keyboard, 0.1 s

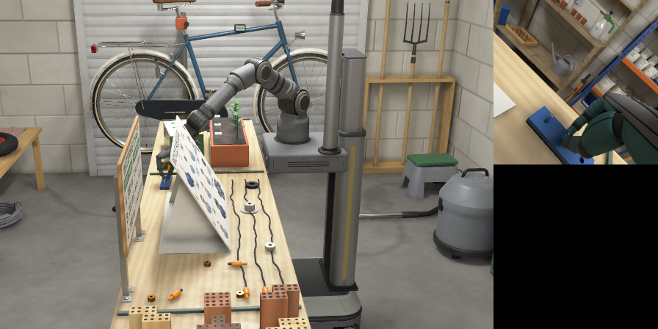R -273 736 1895, -4 99 -13, -99 -6 -15, 0, tips 13 32 104, 14 46 105, 5 37 57. Base. Camera 766, 0 34 94, 100 0 0

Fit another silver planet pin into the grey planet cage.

> r1
